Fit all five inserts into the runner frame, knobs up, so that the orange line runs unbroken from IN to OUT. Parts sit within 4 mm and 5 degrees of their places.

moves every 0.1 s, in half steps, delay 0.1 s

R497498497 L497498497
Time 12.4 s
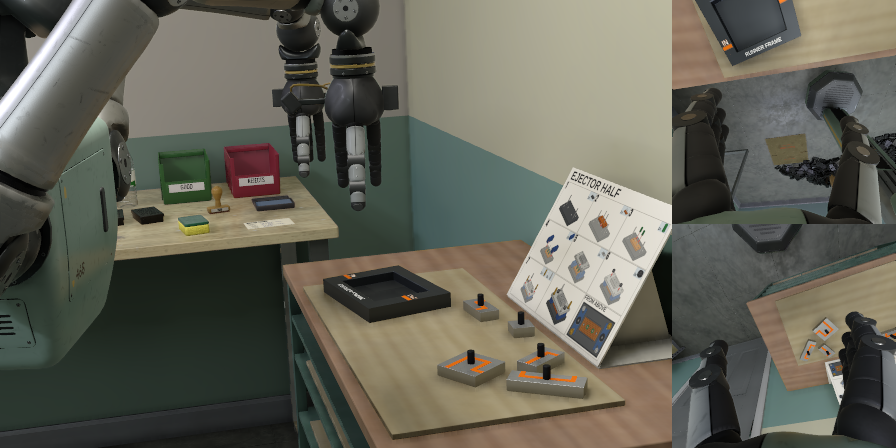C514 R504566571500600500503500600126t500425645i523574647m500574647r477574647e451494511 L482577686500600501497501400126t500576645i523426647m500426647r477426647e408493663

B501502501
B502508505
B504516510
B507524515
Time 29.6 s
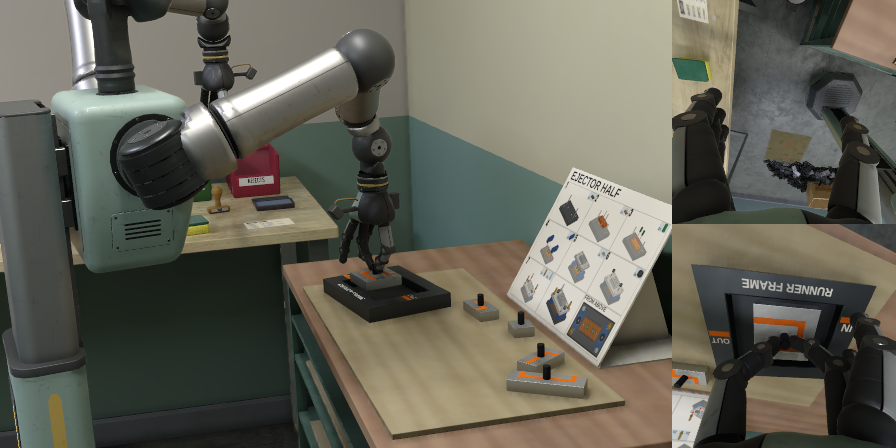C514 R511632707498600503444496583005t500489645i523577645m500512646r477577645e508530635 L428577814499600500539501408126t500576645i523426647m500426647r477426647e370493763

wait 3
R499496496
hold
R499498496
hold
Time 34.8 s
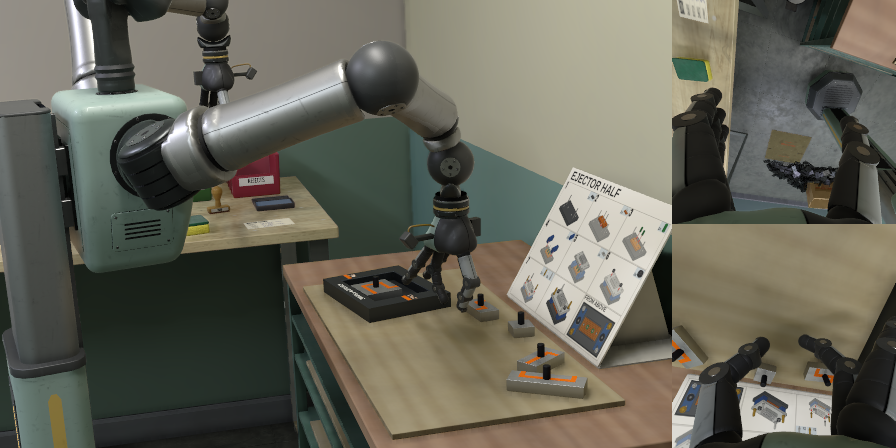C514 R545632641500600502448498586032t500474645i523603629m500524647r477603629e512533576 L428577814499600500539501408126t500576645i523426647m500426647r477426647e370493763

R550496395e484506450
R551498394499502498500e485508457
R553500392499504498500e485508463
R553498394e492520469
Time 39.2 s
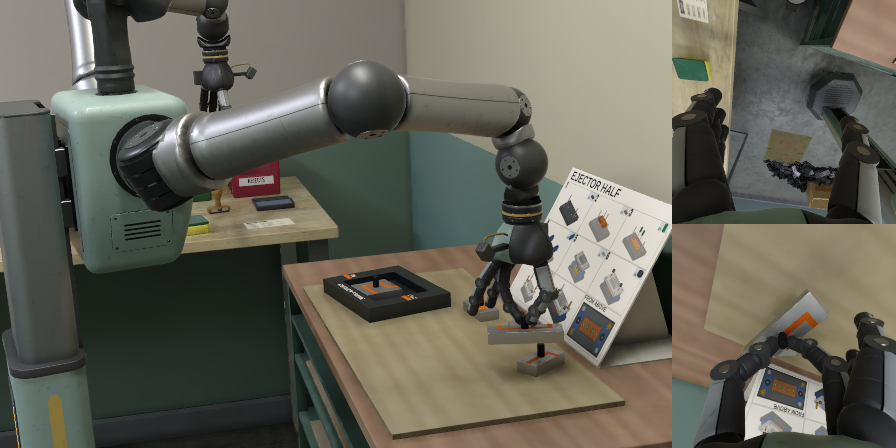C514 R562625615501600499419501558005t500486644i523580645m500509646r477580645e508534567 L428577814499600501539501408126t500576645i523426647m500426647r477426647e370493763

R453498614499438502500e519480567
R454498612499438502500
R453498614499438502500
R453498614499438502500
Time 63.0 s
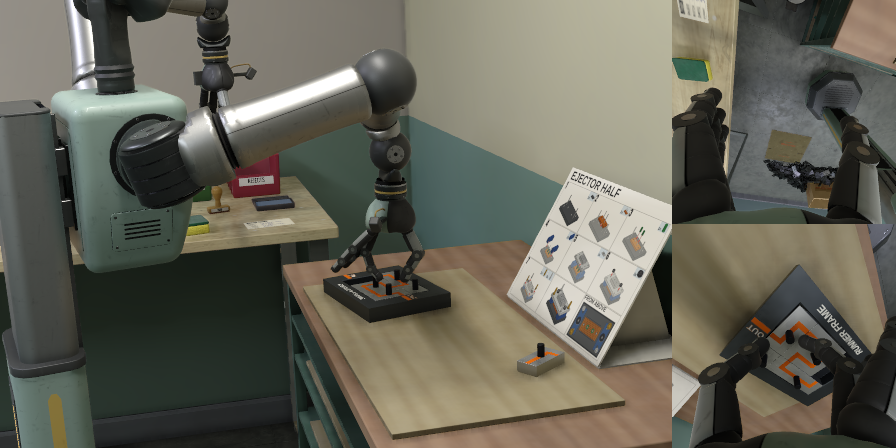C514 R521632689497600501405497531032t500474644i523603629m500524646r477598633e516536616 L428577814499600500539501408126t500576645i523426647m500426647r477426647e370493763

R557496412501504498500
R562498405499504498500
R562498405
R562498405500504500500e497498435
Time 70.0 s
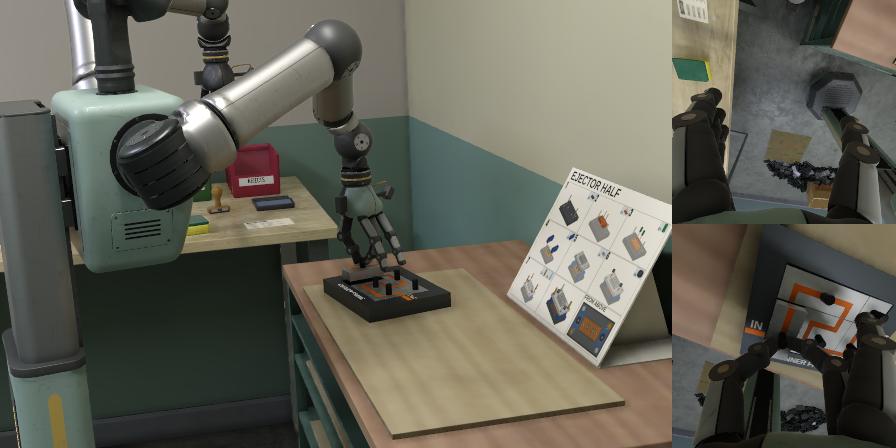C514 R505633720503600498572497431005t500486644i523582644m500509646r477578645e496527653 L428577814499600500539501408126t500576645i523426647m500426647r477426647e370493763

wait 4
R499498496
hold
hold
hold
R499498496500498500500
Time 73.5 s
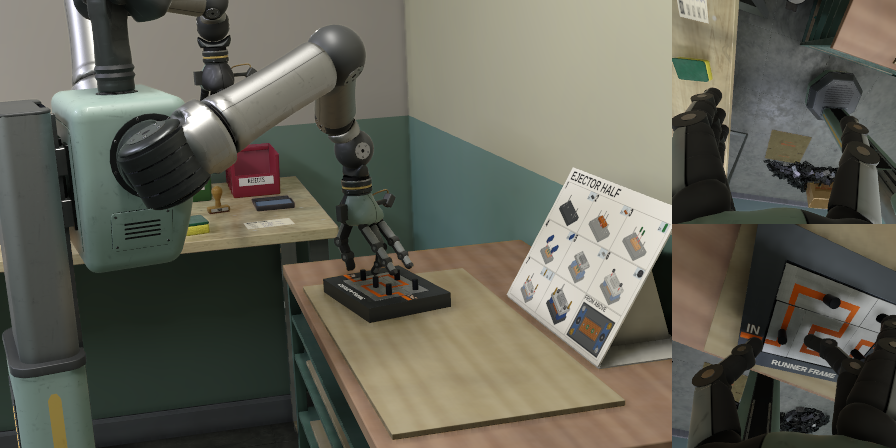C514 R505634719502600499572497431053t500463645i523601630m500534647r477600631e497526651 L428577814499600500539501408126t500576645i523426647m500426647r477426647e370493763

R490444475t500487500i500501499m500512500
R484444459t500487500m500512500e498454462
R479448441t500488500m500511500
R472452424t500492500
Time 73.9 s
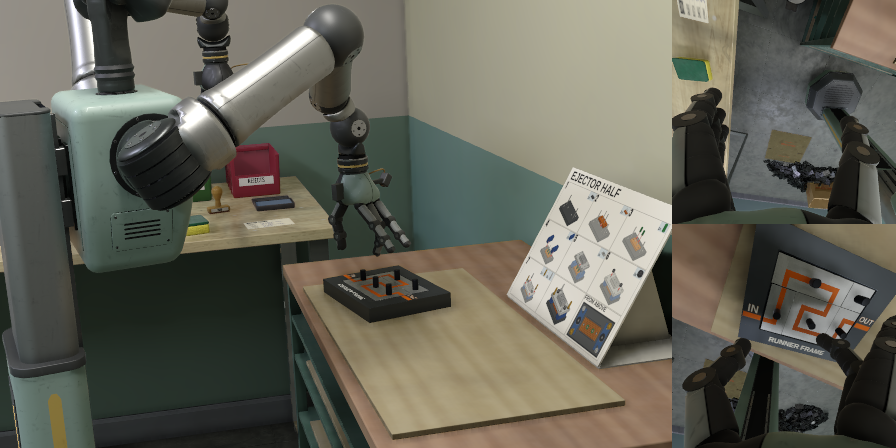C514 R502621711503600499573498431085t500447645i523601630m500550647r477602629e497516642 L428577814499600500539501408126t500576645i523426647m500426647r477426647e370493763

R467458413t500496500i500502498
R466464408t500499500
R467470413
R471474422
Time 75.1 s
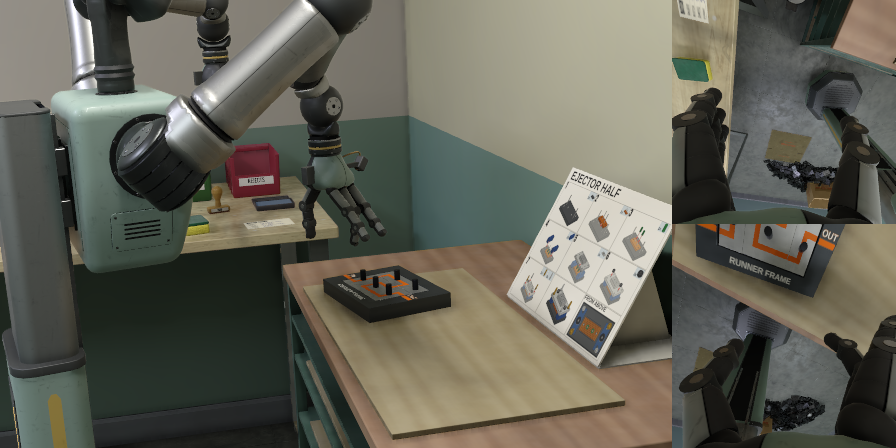C514 R492610683503600499573497431092t500444645i523601631m500553647r477602629e500506615 L428577814499600500539501408126t500576645i523426647m500426647r477426647e370493763

hold
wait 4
R499498496
hold
hold
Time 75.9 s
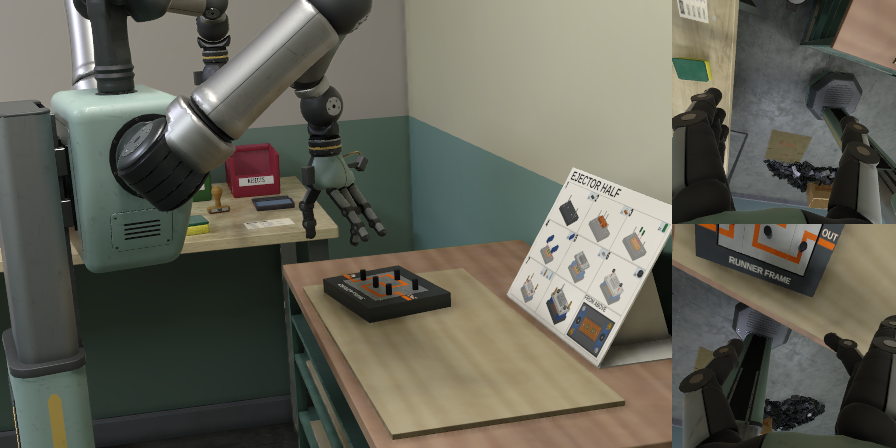C514 R492610683502600499572498431092t500444645i523601631m500553647r477602629e500506615 L428577814499600500539501408126t500576645i523426647m500426647r477426647e370493763

hold
hold
hold
hold
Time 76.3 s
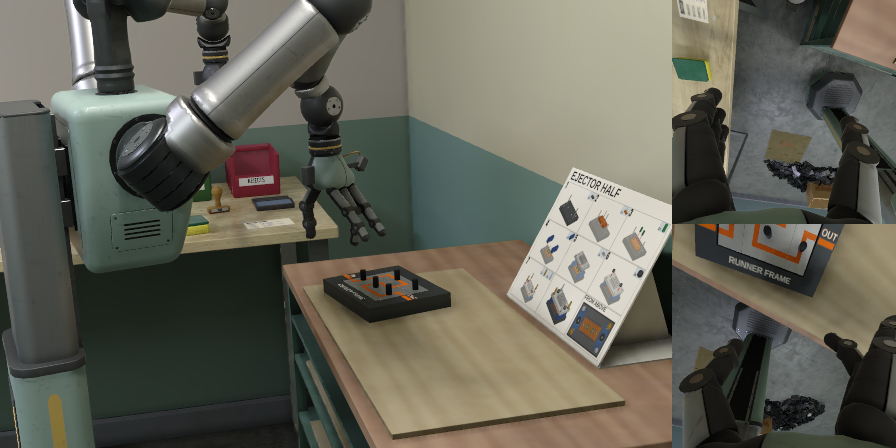C514 R492610683502600499573498431092t500444645i523601631m500553647r477602629e500506615 L428577814499600500539501408126t500576645i523426647m500426647r477426647e370493763

done
